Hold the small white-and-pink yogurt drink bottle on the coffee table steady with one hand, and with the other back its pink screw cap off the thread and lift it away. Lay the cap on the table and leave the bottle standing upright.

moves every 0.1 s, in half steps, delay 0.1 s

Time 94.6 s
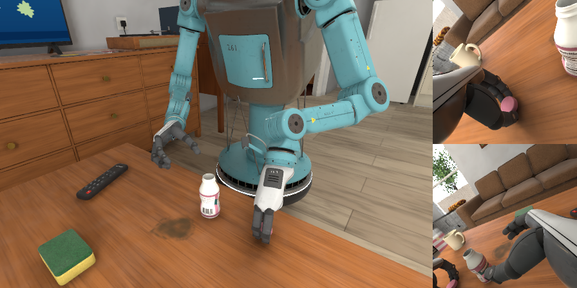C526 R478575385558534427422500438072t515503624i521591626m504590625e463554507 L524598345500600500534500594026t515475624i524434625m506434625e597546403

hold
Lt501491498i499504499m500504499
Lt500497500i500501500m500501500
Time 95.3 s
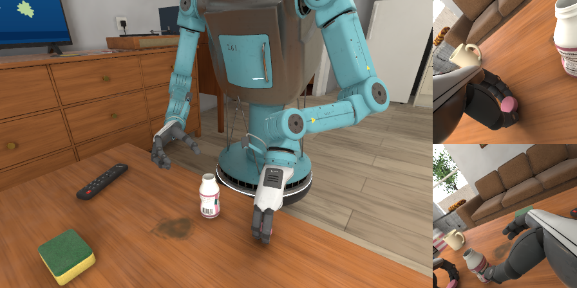C526 R478575385558534427422500438072t515503624i521591626m504590625e463554507 L524598346500600501534500594028t514476624i524433625m506432625e597546404

Lt500504500i500496500m500496500
Lt500504500i500496500
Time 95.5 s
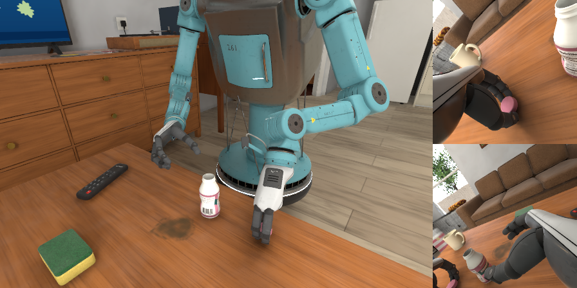C526 R478575385558534427422500438072t515503624i521591626m504590625e463554507 L524598346500600501534500594030t514476624i524432625m506431625e597546404

Lt500504500m500497500
Lt500504500i500497500
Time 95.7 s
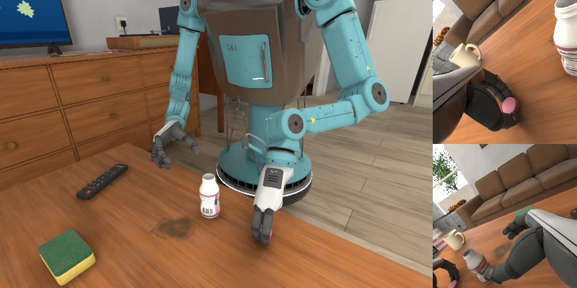C526 R478575385558534427422500438072t515503624i521591626m504590625e463554507 L524598346500600501534500594033t514478624i524430625m506429625e597546404

L502502500t501505500i500495500m500495500
L502488500t501512500i500487500m500489500
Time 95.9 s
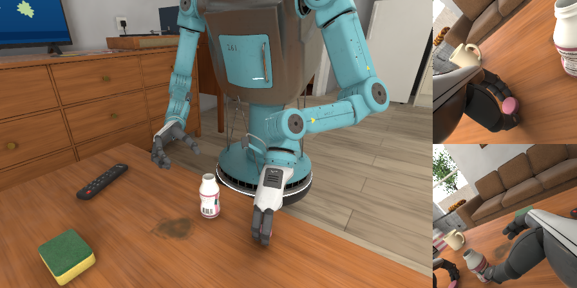C526 R478575385558534427422500438072t515503624i521591626m504590625e463554507 L524598346500600501534500594036t514480624i524429625m506428625e597546404

L502470500t501518500i499480500m501481500
L502446498t500511500i499487500m500488500
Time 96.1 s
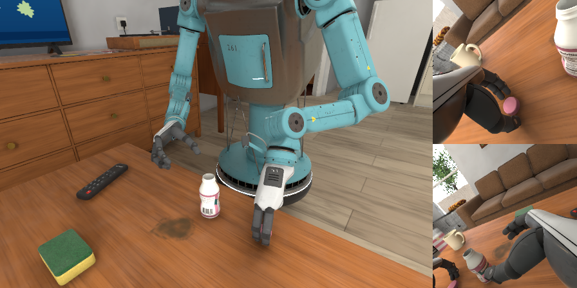C526 R478575385558534427422500438072t515503624i521591626m504590625e463554507 L524597346500600501534499594050t515486624i524421625m506421625e597546403

L506430496t500504500i500496500m500495500e515482477
L510422494m500501501
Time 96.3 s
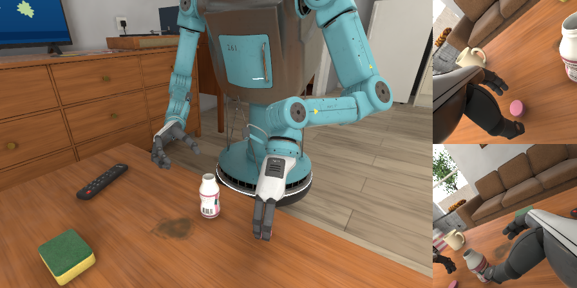C526 R478575385559534427422500438072t515503624i521591626m504590625e463554507 L525590345500600501534499594068t515495624i523411625m506412625e598545402

L512424493t500498501
L514432491
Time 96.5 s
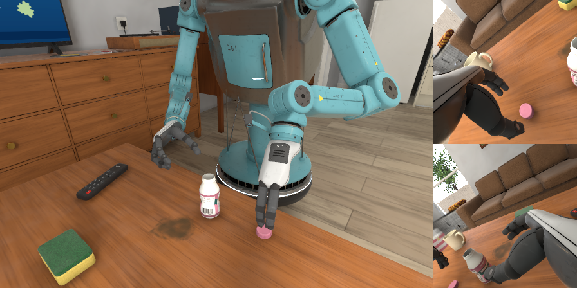C526 R478575385559534427422500438072t515503624i521591626m504590625e463554507 L526582345500600500534500594066t515494624i524413625m506413625e600543399

L516444491m500501500
L516458491
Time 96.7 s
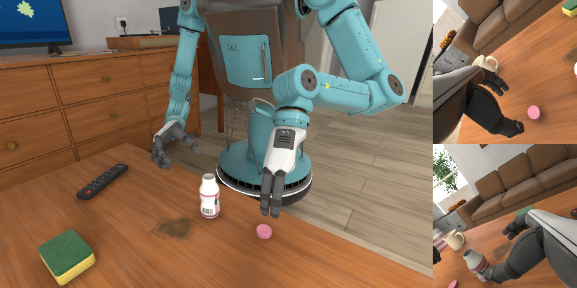C526 R478575385559534427422500438072t515503624i521591626m504590625e463554507 L527575344500600500534500594065t515493625i524413625m506413626e601541397

L512472493
L506486496
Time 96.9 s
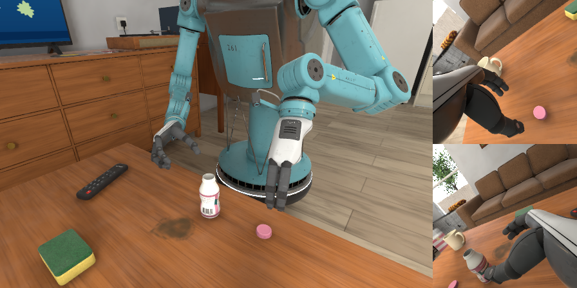C526 R478575385559534427422500438072t515503624i521591626m504590625e463554507 L529571343500600501534499594064t515493625i524413625m506414625e602539396

hold
hold
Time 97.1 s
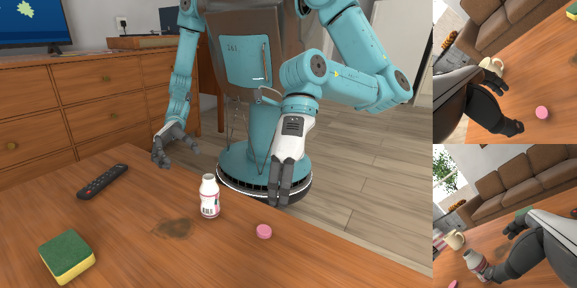C526 R478575385558534427422500438072t515503624i521591626m504590625e463554507 L530570343500600501534499594064t515493625i524413625m506414625e603539395

hold
L500500500
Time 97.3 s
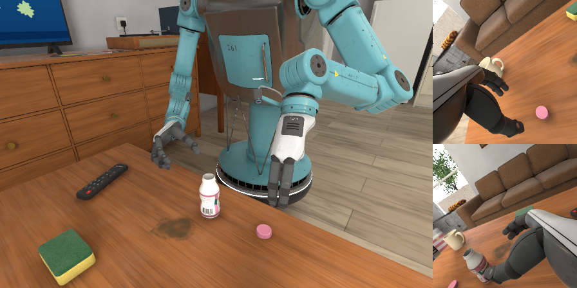C526 R478575385558534427422500438072t515503624i521591626m504590625e463554507 L530570343500600501534499594064t515493625i524413625m506414625e603539395

hold
hold
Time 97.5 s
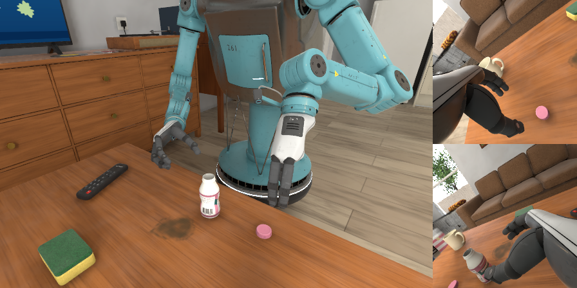C526 R478575385558534427422500438072t515503624i521591626m504590625e463554507 L530570343500600501534499594064t515493625i524413625m506414625e603539395

hold
hold
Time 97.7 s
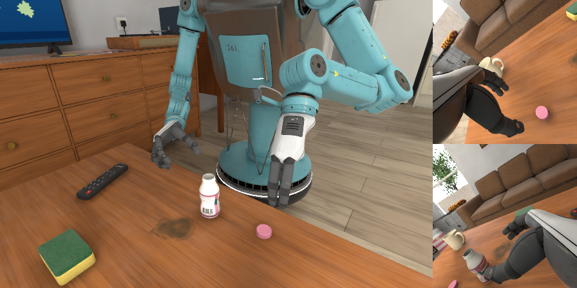C526 R478575385558534427422500438072t515503624i521591626m504590625e463554507 L530570343500600501534499594064t515493625i524413625m506414625e603539395

done
